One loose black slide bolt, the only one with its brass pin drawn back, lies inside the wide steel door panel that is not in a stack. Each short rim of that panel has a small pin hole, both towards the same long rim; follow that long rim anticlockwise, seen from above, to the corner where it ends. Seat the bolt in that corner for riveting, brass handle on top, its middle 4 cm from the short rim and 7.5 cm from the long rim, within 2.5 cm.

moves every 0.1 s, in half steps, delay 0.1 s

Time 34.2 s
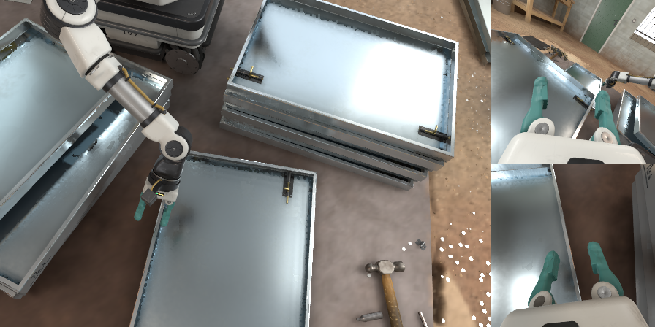C564 R464701306471572437404475515044e428624383 L542649450521507402404481478072e494577488

R501500502
hold
hold
R500500500
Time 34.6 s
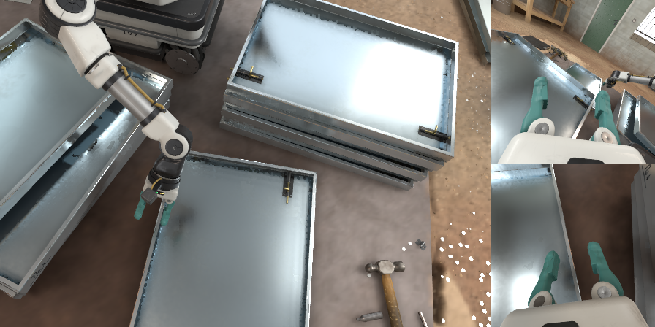C564 R464700306471572437404475515044e428624383 L542649450521507402404481478072e494577488

hold
hold
hold
hold
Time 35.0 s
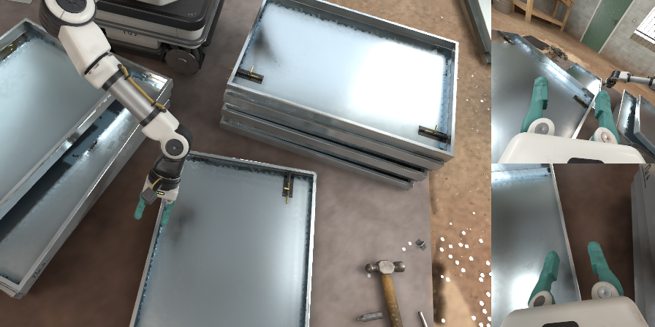C564 R464700306471572437405475515044e428624383 L542649450521507402404481478072e494577488

done
